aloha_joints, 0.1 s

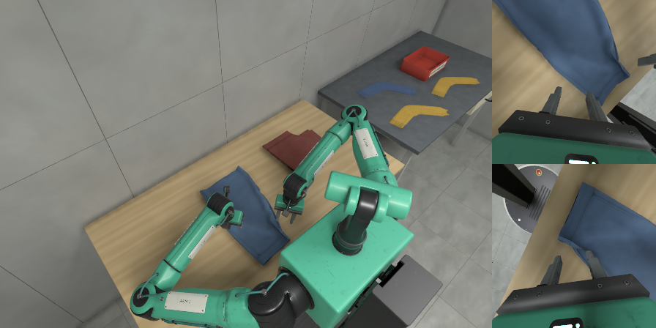R joints 96 40 -111 138 -101 65 -31, 358 -101 123, -1 16 -99, 77 63 10, 49. L joints 62 40 -65 125 -104 91 24, 458 92 157, 3 -26 -97, -81 -57 13, 49. Torso joints 644. Base. Camera -88 454 1287, 51 -41 -76, -63 -78 -1
[1.075, 0.691, -1.141, 2.175, -1.814, 1.594, 0.422, 0.44, 1.671, 0.690, -1.943, 2.400, -1.767, 1.142, -0.542, 0.44, 0.644, 0.000, 0.000, 0.000]

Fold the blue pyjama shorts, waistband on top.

[1.041, 0.734, -1.143, 2.251, -1.810, 1.563, 0.348, 0.47, 1.632, 0.698, -1.941, 2.396, -1.811, 1.117, -0.445, 0.47, 0.644, 0.000, 0.000, 0.000]
